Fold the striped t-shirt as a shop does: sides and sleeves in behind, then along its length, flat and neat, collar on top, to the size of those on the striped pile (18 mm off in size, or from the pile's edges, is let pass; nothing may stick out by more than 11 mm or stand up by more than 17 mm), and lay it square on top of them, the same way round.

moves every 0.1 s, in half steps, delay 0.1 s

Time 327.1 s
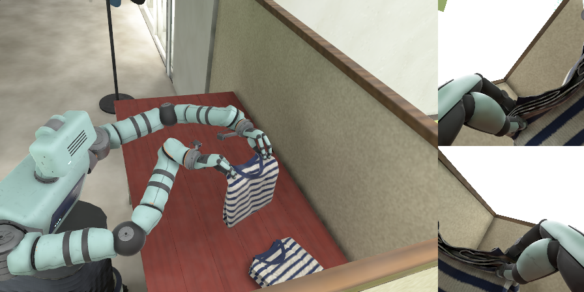C539 R531671428584549478536418455002t512527605i516541605m504542606e461693381 L558671451547558433464582545001t513472606i519458606m503457606e471690525

hold
hold
hold
hold
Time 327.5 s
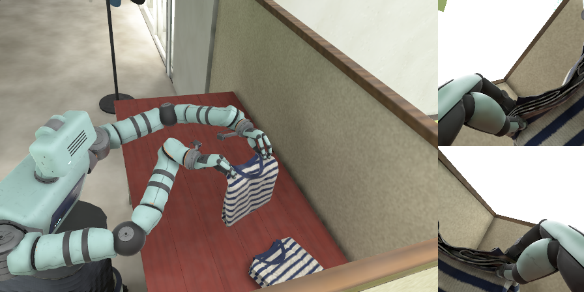C539 R531671428584549478536418455002t512527605i516541605m504542606e461693381 L558671451547558433464582545001t513472606i519458606m503457606e471690525

hold
hold
B501499500
B507495500
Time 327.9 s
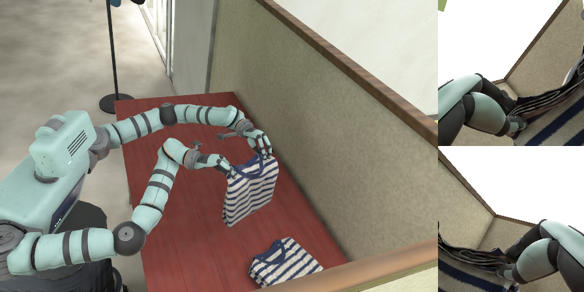C539 R531671428584549478536418455002t512527605i516541605m504542606e461693381 L558671451547558433464582545001t513472606i519458606m503457606e471690525

B516488500
B526480500
B535474500
B542469500
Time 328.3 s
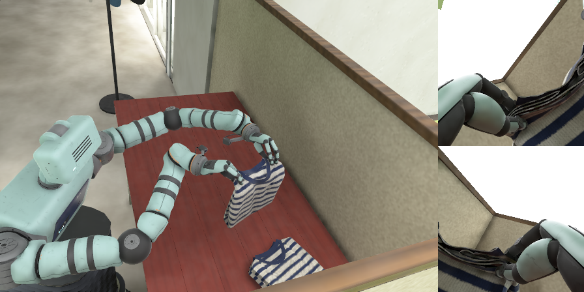C539 R538671420584549478536418455002t512527605i516541605m504542606e467693375 L565671443547558433464582545001t513472606i519458606m503457606e477690518

B546466500
B549464500
B550463499
B548464499
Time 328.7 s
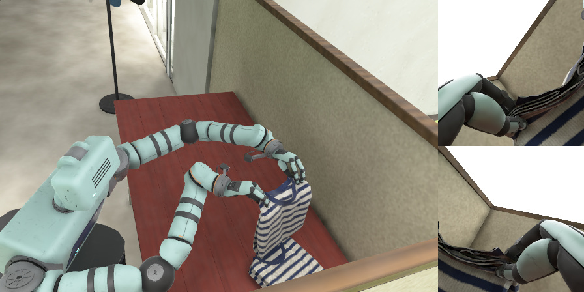C539 R556671400584549478536418455002t512527605i516541605m504542606e483693356 L583671424547558433464582545001t513472606i519458606m503457606e494690500

B543467500
B537472500
B530478500
B522484500
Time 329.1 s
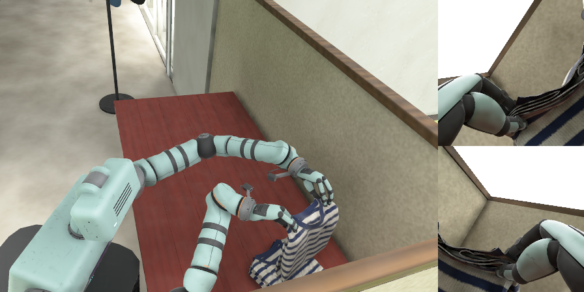C539 R571671382584549478536418455002t512527605i516541605m504542606e499693338 L598671406547558433464582545001t513472606i519458606m503457606e510690482

B511492500
hold
hold
hold
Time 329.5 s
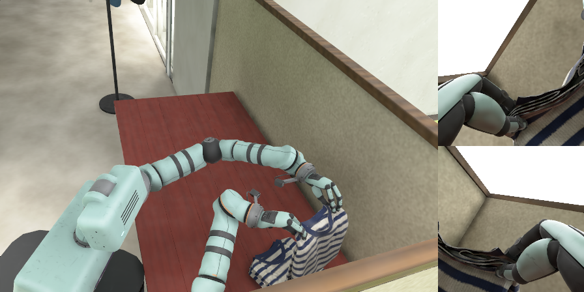C539 R574671379584549478536418455002t512527605i516541605m504542606e504693332 L601670402547558433464582545001t513472606i519458606m503457606e515690476

hold
hold
hold
hold
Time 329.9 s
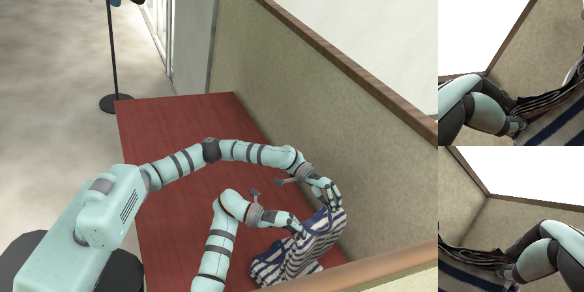C539 R575671379584549478536418455002t512527605i516541605m504542606e504693332 L602671402547558433464582545001t513472606i519458606m503457606e515690476

hold
hold
hold
hold
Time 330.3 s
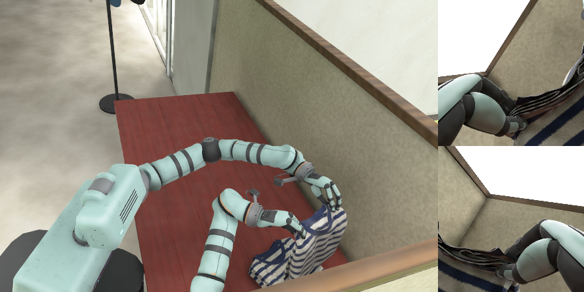C539 R574671379584549478536418455002t512527605i516541605m504542606e504693332 L602671402547558433464582545001t513472606i519458606m503457606e515690476

hold
hold
hold
hold
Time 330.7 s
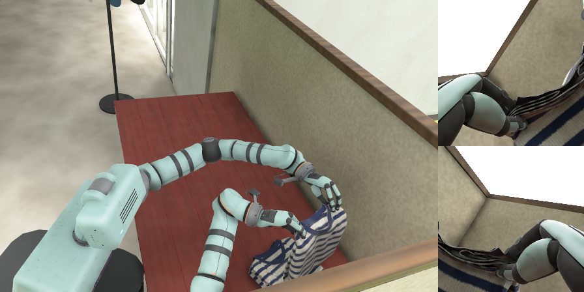C539 R574671379584549478536418455002t512527605i516541605m504542606e504693332 L601671402547558433464582545001t513472606i519458606m503457606e515690476

hold
hold
hold
hold
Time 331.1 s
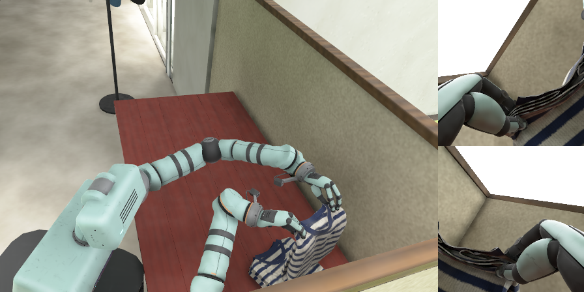C539 R574671379584549478536418455002t512527605i516541605m504542606e504693332 L601671402547558433464582545001t513472606i519458606m503457606e515690476

hold
hold
hold
hold
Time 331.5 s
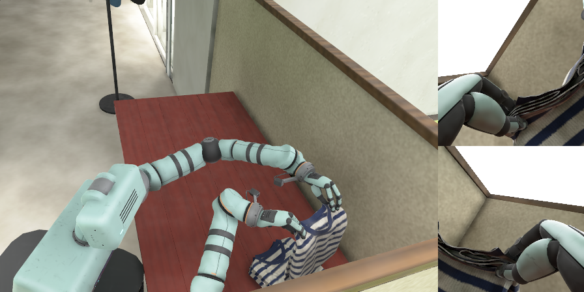C539 R574671379584549478536418455002t512527605i516541605m504542606e504693332 L601671402547558433464582545001t513472606i519458606m503457606e515690476

R499500496 L497500497
R500500494 L500500494
R503500492 L505500490e513508485
R506502486 L506500486e513514482
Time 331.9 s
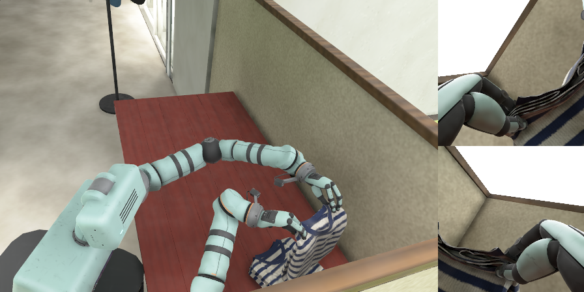C539 R575671379584549478536418455002t512527605i516541605m504542606e504692332 L602671402547558433464582545001t513472606i519458606m503457606e515690476

R509502483499500499500 L509502483499500499500e516510479
R512502481 L512502481
R513504476499500499500 L516504476499500499500
R516504474 L516504474499500499500
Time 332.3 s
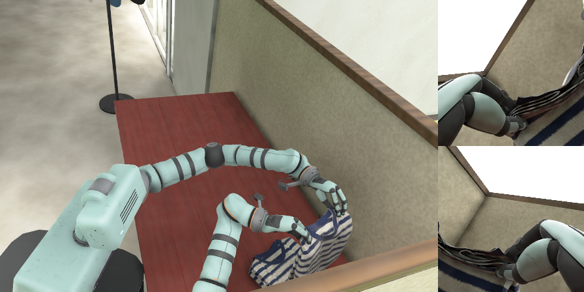C539 R578671375585548478536418456002t512527605i516541605m504542606e505692329 L605671398547557433465582545001t513472606i519458606m503457606e518692472

R518506472499500499500 L518506472497500497500
R516508474497500497500 L518506472
R518510475 L518508472
R516512476500500497500 L516510474497500497500
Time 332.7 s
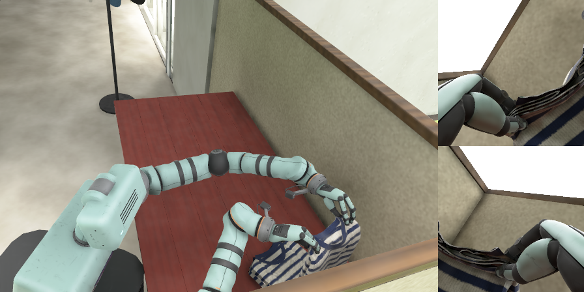C539 R582673369585547477534416457002t512527605i516541605m504542606e505692325 L610672392548555432466583544001t513472606i519458606m503457606e522694465

R515512475497500497500 L515512478
R515514478e499496482 L513514479499498499500
R512514481499500499500 L513512479499498499500
R509516480 L512514481497500497500
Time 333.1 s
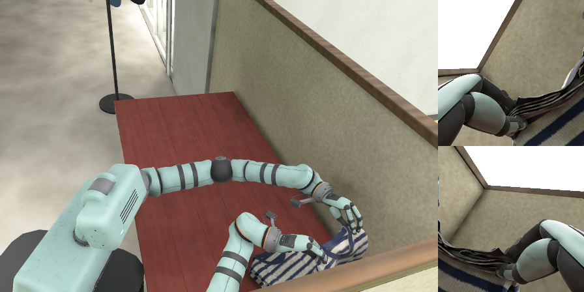C539 R587675364586545476533415458002t512527605i516541605m504542606e506693321 L614675387548554431467584542001t513472606i519458606m503457606e525696458

R510524482499500499500 L512522481
R513528482 L512526481
R508530485499500499500 L508530485499500499500
R502530490 L503532489
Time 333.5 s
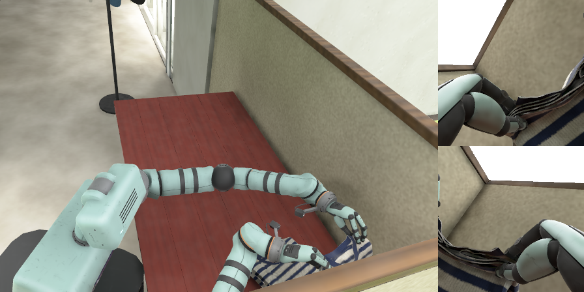C539 R590681360586544476532415459002t512527605i516541605m504542606e506695318 L617680383549552430468585541001t513472606i519458606m503457606e527699452

R499532499503500500500 L499534496
R494532505504500502500 L496532504503498503500
R490530510504500504500e501514504 L491530508506500503500
R487524512505500506500e501510507 L487524512507500504500
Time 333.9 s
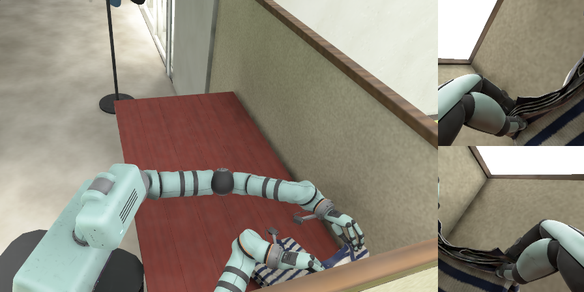C539 R590688361586545477533416458002t512527605i516541605m504542606e506700317 L617687383549553431467585542001t513472606i519458606m503457606e526704452

R482518516507500504500e500512511 L482520516507500507500
R478514521508500506500 L479514522508500506500
R477514525508500506500 L475514523508500506500
R478516523507500504500 L477516525505502506500
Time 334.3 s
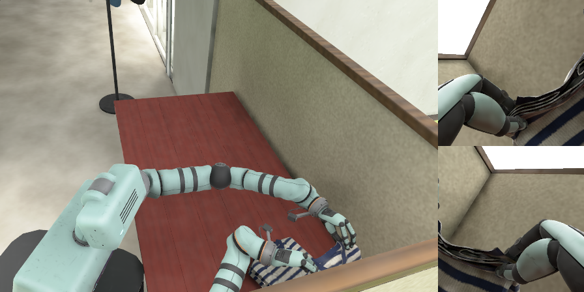C539 R586692365584550480537420453002t512527605i516541605m504542606e506702319 L614692387546559434463581546001t513472606i519458606m503457606e525704458

R479518522504500504500 L479518522505502506500
R481518521504500504500 L480516519506500503500
R481518521506500503500 L478516521506500503500
R481518521504500502500 L479518522506500503500
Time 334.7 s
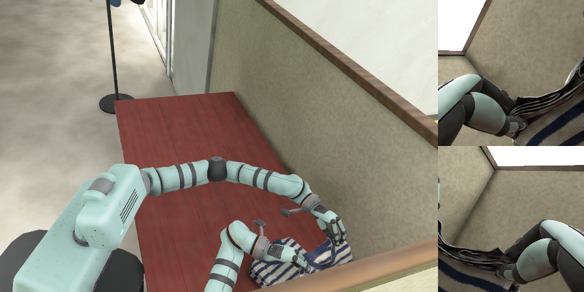C539 R582696370582554482540423450002t512527605i516541605m504542606e505706323 L610696392544563437460577550001t513472606i519458606m503457606e521704466

R480518519503500503500 L481518521506500503500
R481516518504500504500 L482518516
R484514515 L484514515503502503500
R487514512501502501500 L487512512503502503500
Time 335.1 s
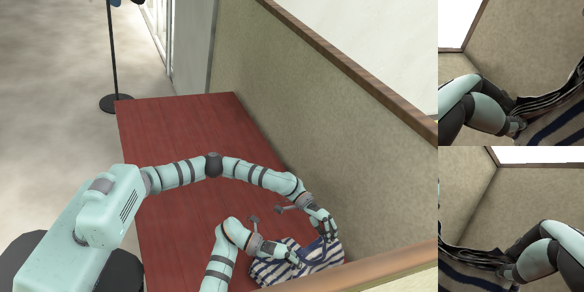C539 R578700375581557484542425448002t512527605i516541605m504542606e504710327 L606700397543566438459575552001t513472606i519458606m503457606e518704472

R490512510501500501500 L490510510
R491508505503500500500 L490508507501500501500
R493506504503500500500 L493504504
L496502501501500501500
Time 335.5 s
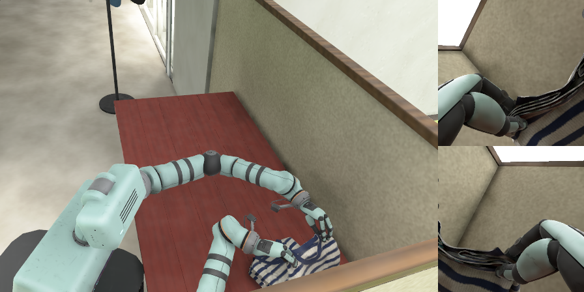C539 R576702377580557484542427447002t512527605i516541605m504542606e504712329 L604702399541568439458574553001t513472606i519458606m503457606e516705475

L497502500
R497500500 L497500500
Re501492499
hold
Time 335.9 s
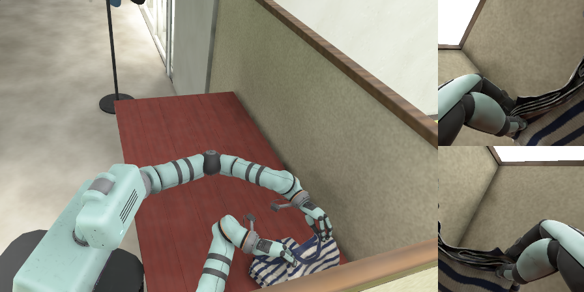C539 R576702377580558484542427446002t512527605i516541605m504542606e504713330 L604702400541568439457573553001t513472606i519458606m503457606e516705475

hold
hold
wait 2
R493504501501500501500 L494504503
R490510507 L491510505503500500500
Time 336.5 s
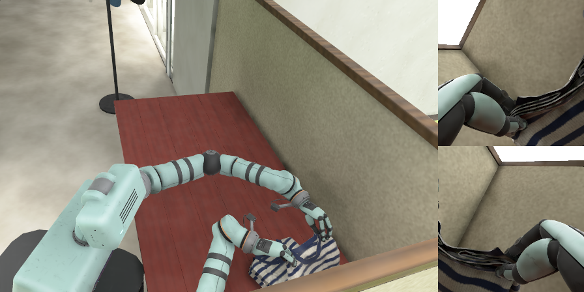C539 R576702377580558484542427446002t512527605i516541605m504542606e504712329 L604702400541568439457573553001t513472606i519458606m503457606e516704475

R487516512501500501500 L485516511
R484520515503500503500 L482520516503500503500
R481522518503500503500 L482522519504500504500
R481524518504500502500 L481522518506500503500
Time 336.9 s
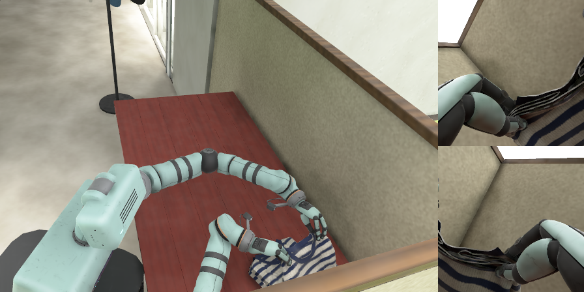C539 R573706381579560486544429445002t512527605i516541605m504542606e503715331 L601706403540570441456571555001t513472606i519458606m503457606e514705478

R481524518506500503500 L481522518504500502500
R481524518504500504500 L482524519504502502500
R482522519503500503500 L484524518503502503500
R484520518503500503500e497502511 L482520516503500503500
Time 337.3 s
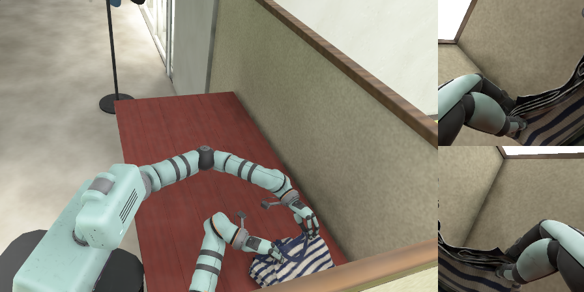C539 R570711385578562487545431443002t512527605i516541605m504542606e501719335 L598711407539572443455569557001t513472606i519458606m503457606e510706482

R485518514503500503500e500494506 L484516512504500502500
R488512508e500496503 L490512507
R494506503501500501500 L494506503501500501500
hold
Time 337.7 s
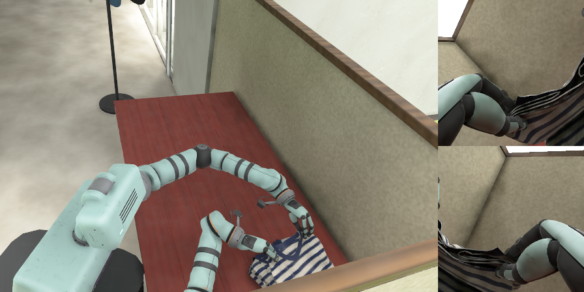C539 R567715388577563488546433442002t512527605i516541605m504542606e500719337 L595715410538574444454567558001t513472606i519458606m503457606e508707485

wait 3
R496500498
hold
hold
R496502501 L496502501
R494506503500500497500e501494501 L493506504499500499500
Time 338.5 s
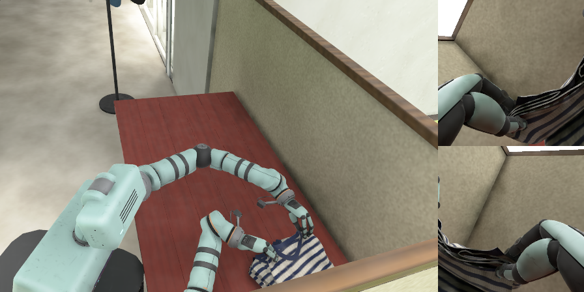C539 R567715388576564488547433442002t512527605i516541605m504542606e500719337 L595715410538574444454567558001t513472606i519458606m503457606e507707485

R490512507497500497500e501494501 L490512507497500497500
R487516512496500496500e498498507 L488516511496500496500
R485520514496500496500e497502508 L487520512494500497500
R485520511496500496500e497502508 L485522514494500497500
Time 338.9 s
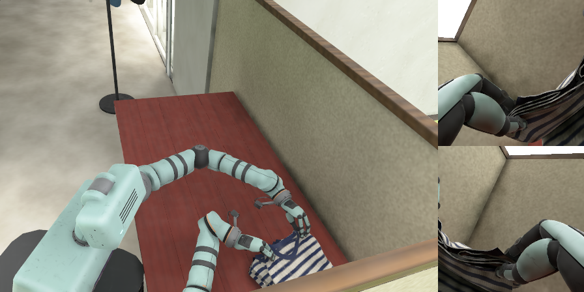C539 R566717390578561487545431444002t512527605i516541605m504542606e500719338 L594717412539572443456569557001t513472606i519458606m503457606e505710487

R485522511496500496500e495504510 L485522511496500496500e486540505
R487522512496500496500e495502513 L487522512496500496500
R487524512494500497500e495502513 L487524512493500496500
R488524511493500496500e497502511 L488524511493500496500
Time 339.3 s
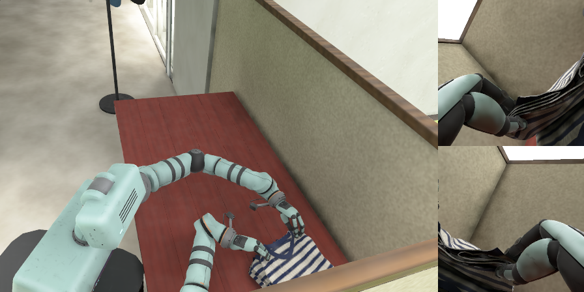C539 R563722393580558485542427446002t512527605i516541605m504542606e499720340 L591722416541568440457573554001t513472606i519458606m503457606e502717489

R490524510495500494500e497504511 L488526508496500496500
R488524508496500496500e497504511 L490524507496500496500
R488524508494500497500 L491524508495502494500e488548490
R491522505494500497500 L491524508496500496500e488550487
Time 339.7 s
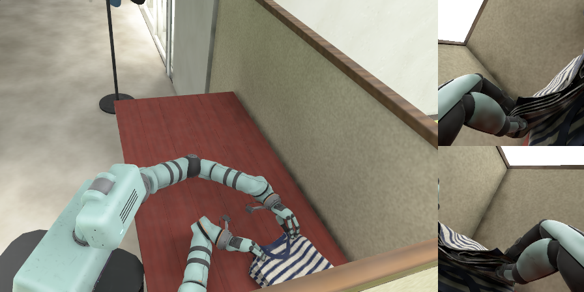C539 R561727396582554482540423450002t512527605i516541605m504542606e498721343 L589727418544564437460577550001t513472606i519458606m503457606e498725490

R494516503497500497500 L493518504496500498500e492532491
R494510503 L496510501
L497504500499500499500
R497502500
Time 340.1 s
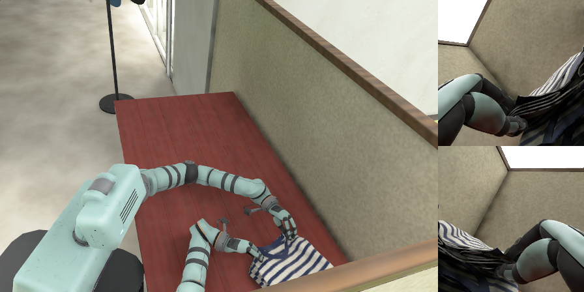C539 R560731397583552481538421451002t512527605i516541605m504542606e497722344 L588731419544562435461579548001t513472606i519458606m503457606e496732488

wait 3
L497500500
hold
hold
L497500497e503480509
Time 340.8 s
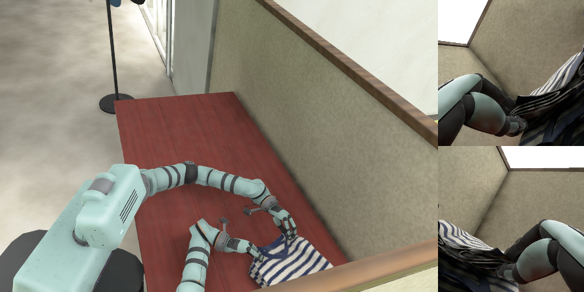C539 R560731397583552481538422451002t512527605i516541605m504542606e497722344 L588731419545561435462579548001t513472606i519458606m503457606e496733488

Le504464516
Le504462513
Le504466510
hold
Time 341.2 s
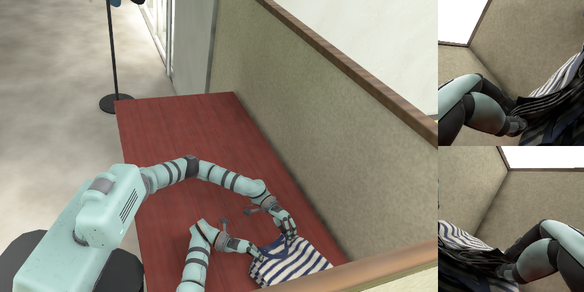C539 R560730397583552481538421451002t512527605i516541605m504542606e497722344 L588731419545561435462579548001t513472606i519458606m503457606e496727490

hold
hold
L497500500
R499500499499500499500t502516495i500492497
Rt502510497i501498499m500500499 Lt500490496i498503498m501500498
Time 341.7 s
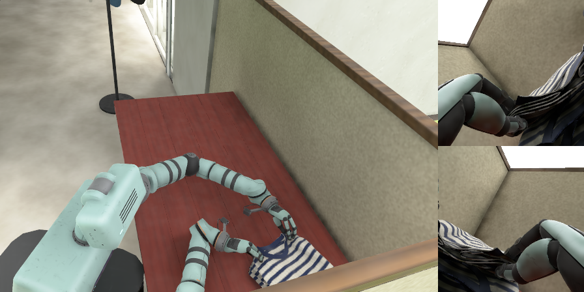C539 R560731397583552481538422451002t512527605i516541605m504542606e497722344 L588731419545561435462579548001t513472606i519458606m503457606e496724491

R499502499t501500498i502509500m499509499 L499502499t500500498i499492500m501491499
Rt501494499i501516501m500514500 L499502499501500499500t500507499i500483501m501486499
R499502496t501493499i501518500m500514499 Lt500508500i500486500m500487500
Ri500511499m500508499 L499500496t500507500m500493500e503510494
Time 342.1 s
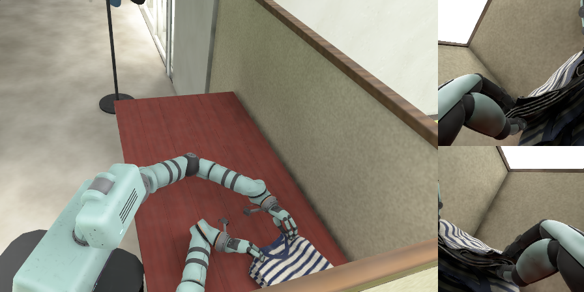C539 R561731397583552481538421452010t512527604i518548606m503550605e497722344 L588731419545562435462579548010t513473604i518450606m503449605e496725491

Ri500503499m500503499 Li499498499e502514493
R500500497 L500500497t500501500
R499500496501498499500m500500501
R499502496502494496500
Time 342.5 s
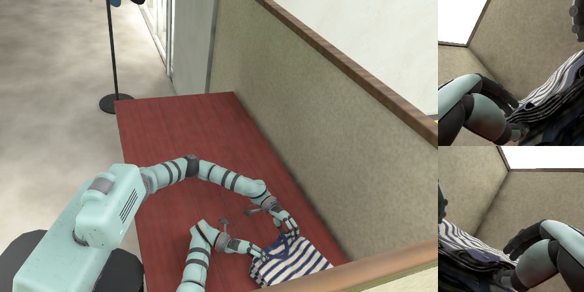C539 R561731396583552481538421452024t513521604i518558605m504558605e497722344 L589731419545562435462579549024t513479604i518442605m503442605e497726490

R497502497503492494500
R493502501506492495500t500500501 L496500501e496510498
R490502507506490495500 L490500507e493514501
R487502509504490493500 L487500512e489510505
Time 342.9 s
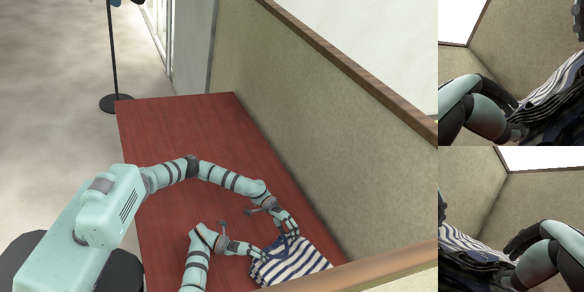C539 R561731396586549486538421452024t513521604i518558605m504558606e498723341 L589731419545562435462579549024t513479605i517442605m503442605e496727490

R484500512504490493500 L484500515e486508508
R480500513504490493500 L481500518e483510508
R477500513506490495500 L481498521e481514506
R476498512507490496500 L481496521e480514505
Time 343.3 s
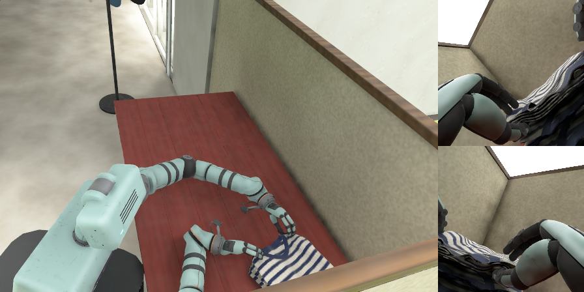C539 R558731400589545495538421452024t513521605i518558605m504558606e498723340 L586731422545562435462579549024t513478605i517442605m503442605e493729492

R473496509507492496500 L481496521e481514506
R473496506507496499500 L482496516e484510507
R477496502506498500500 L487496512e490506504
Le494502500
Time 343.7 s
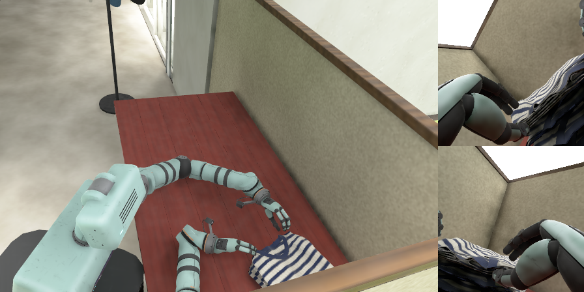C539 R552730402590543503539423450024t513521605i518558605m504558606e498726339 L582730427545562435462579549024t513478605i517442605m503442605e488732494

R496500498
hold
hold
hold
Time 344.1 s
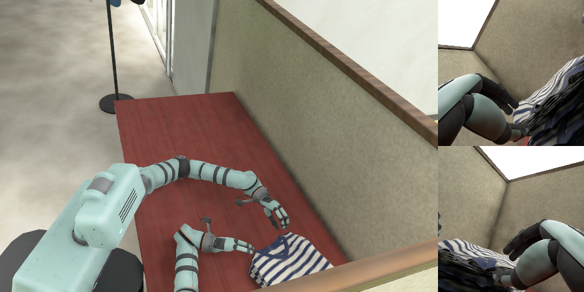C539 R551730403590543504539423449024t513521605i518558605m504558606e498726339 L581730428545562435462579549024t513478605i517442605m503442605e487732494

R496498498
R493494498501498501500 L497496500
R492486497503498503500 L496492501501500501500e501496501
R487472495504498504500 L496484501504500504500e503486506
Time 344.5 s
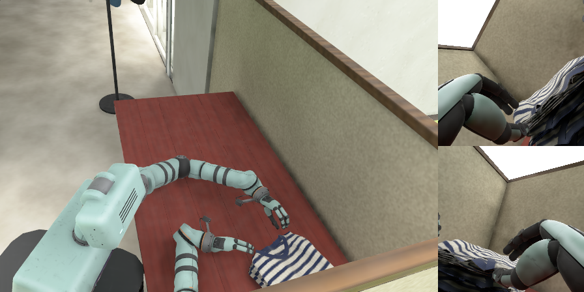C539 R550729402590544505540424449024t513521605i518558605m504558606e498726338 L581729428545562435462579549024t513478605i517442605m503442605e487732494

R483460494508496506500 L494476503507500504500e504474510
R480452494512496510500 L493468504510500507500e504456516
R482450492512494513500 L494462505511500509500
R489456494504492513500 L496462504511500509500
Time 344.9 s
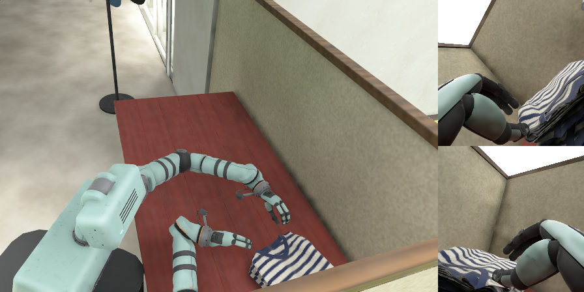C539 R547719402586550511547431445024t513521605i518558605m504558606e499725337 L580723429542568439458574553024t513478605i517442605m503442605e488725496

R496466496494492517500 L496462501512500510500
R499470496490490518500 L497464500512500510500
R500472492487488518500 L499468499511500512500
R500472489487490518500 L502470496511502512500
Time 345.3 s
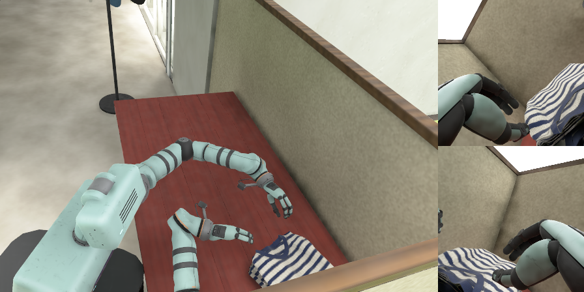C539 R546712401578562514560436452024t513521605i518558605m504558606e500722335 L580715430536576446452565559024t513478605i517442605m503442605e490712499

R500474489488490519500 L502470496511502512500
R503476486488490519500 L500472494511502512500
R503478486488490519500e509470483 L503472494511500512500
R503480483488488519500 L504472493512500510500
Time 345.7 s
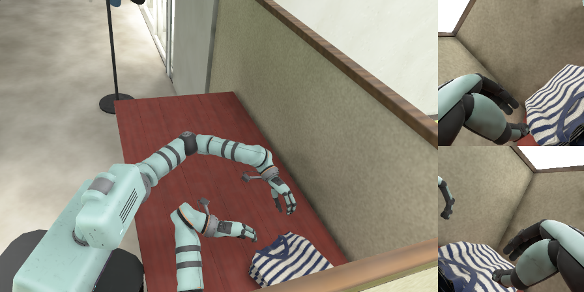C539 R547706398566574513573442463024t513521605i518558605m504558606e502717332 L581709430527583452448555565024t513478605i517442605m503442605e493703497

R505480479488488519500 L506474492512502510500
R506482478488490519500 L506476489511502512500
R506484478487490518500e509466478 L507476490511500512500
R505486476487490518500e509452469 L507478490510500510500
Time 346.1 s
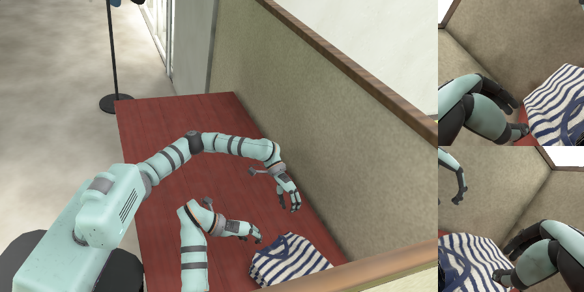C539 R548702394553584511584451475024t513521605i518558605m504558606e504711329 L582704428519589459444544570024t513478605i517442605m503442605e499698493

R508486473488490519500e507452466 L509478486510500510500
R508488471488490519500e505464470 L510480485511502512500
R508492468488490519500 L512484483511502512500
R509494469490490518500 L512488483512500510500
